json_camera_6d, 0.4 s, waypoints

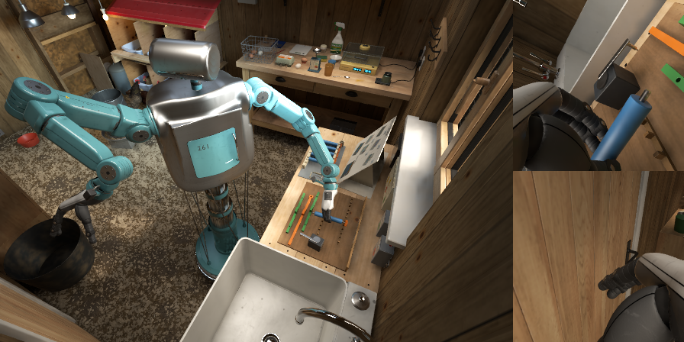R -500 177 724, -12 99 12, -98 -13 16, 96, tips 15 -12 123, 21 106 124, 4 106 125. L 342 218 1253, 26 81 53, 33 -59 74, 17, tips 15 -31 124, 23 -63 125, 7 -63 125. Base. Camera 1139, -2 -69 -72
{"right": {"position": [-0.500, 0.177, 0.724], "rotation": [-0.174, 0.095, -0.980, -0.978, -0.133, 0.161], "gripper": 0.096, "thumb": [0.015, -0.012, 0.123], "index": [0.021, 0.106, 0.124], "middle": [0.004, 0.106, 0.125]}, "left": {"position": [0.342, 0.218, 1.253], "rotation": [-0.909, 0.016, 0.416, 0.329, -0.587, 0.740], "gripper": 0.017, "thumb": [0.015, -0.031, 0.124], "index": [0.023, -0.063, 0.125], "middle": [0.007, -0.063, 0.125]}, "base": [0.000, 0.000, 0.000]}

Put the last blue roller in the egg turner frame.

{"right": {"position": [-0.500, 0.177, 0.724], "rotation": [-0.174, 0.095, -0.980, -0.978, -0.134, 0.161], "gripper": 0.096, "thumb": [0.015, -0.012, 0.123], "index": [0.021, 0.106, 0.124], "middle": [0.004, 0.106, 0.125]}, "left": {"position": [0.348, 0.078, 1.346], "rotation": [-0.942, 0.117, 0.316, 0.181, -0.615, 0.767], "gripper": 0.002, "thumb": [0.016, -0.041, 0.121], "index": [0.023, -0.057, 0.123], "middle": [0.006, -0.059, 0.123]}, "base": [0.000, 0.000, 0.000]}
